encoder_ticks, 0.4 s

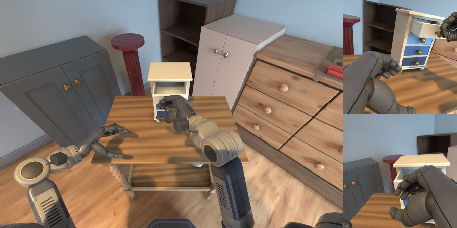R joints -37 12 11 128 6 -64 41, 449 37 983, 34 73 -59, 92 -12 38, 22, tips 15 28 125, 21 65 125, 3 65 126, -13 65 122, -27 67 109. L joints 3 -4 34 119 72 -89 -10, 392 176 880, 15 -79 -59, -96 3 -28, 73, tips 15 -3 125, 21 -90 125, 4 -91 126, -13 -91 122, -27 -93 108. Torso joints 488. Base. Head 0 48. Camera 110 0 1348, 67 0 -74, 0 -100 0
1624,2182,2178,3503,2113,1325,2513,22,15,28,125,21,65,125,3,65,126,-13,65,122,-27,67,109,2086,2007,2439,3402,2865,1038,1939,73,15,-3,125,21,-90,125,4,-91,126,-13,-91,122,-27,-93,108,488,0,0,2048,2048,2594

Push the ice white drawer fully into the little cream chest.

1655,2181,2192,3414,2171,1405,2465,22,15,28,125,21,65,125,3,65,126,-13,65,122,-28,66,109,2085,2009,2438,3401,2864,1039,1939,73,15,-2,124,21,-91,125,4,-91,126,-13,-92,122,-27,-93,108,488,0,0,2048,2049,2594
